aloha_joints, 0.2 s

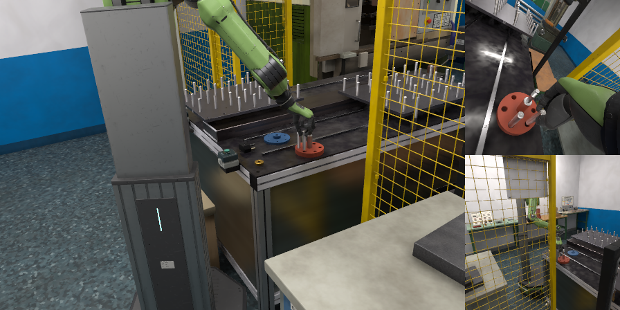R joints -19 39 85 -73 105, 273 -524 103, 0 -2 -100, -7 -100 2, 7, tips 14 36 125, 23 58 126, 7 58 126, -10 41 61. Torso joints 943. Base. Camera -1259 -327 747, 90 6 -43, 3 -100 -7
[-0.324, 0.677, 1.488, -1.278, 1.829, 0.08, 0.014, 0.036, 0.125, 0.023, 0.058, 0.126, 0.007, 0.058, 0.126, -0.010, 0.041, 0.061, 0.943, 0.000, 0.000, 0.000]

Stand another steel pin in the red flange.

[-0.324, 0.677, 1.489, -1.278, 1.829, 0.00, 0.015, 0.040, 0.124, 0.023, 0.056, 0.125, 0.006, 0.054, 0.124, -0.010, 0.041, 0.061, 0.943, 0.000, 0.000, 0.001]
